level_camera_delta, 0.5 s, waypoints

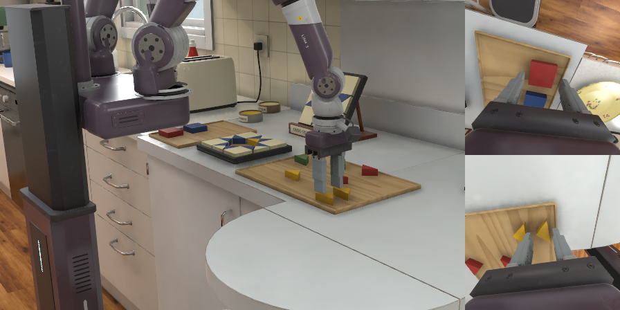R 193 452 1338, 0 100 0, -80 0 -60, 41. L -215 441 2002, 1 100 0, -60 0 80, 70. Base. Camera 499, -1 27 96, 100 4 0

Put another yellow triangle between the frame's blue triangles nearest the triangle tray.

R500515501500500500500 L500500500500500500500 B500500500
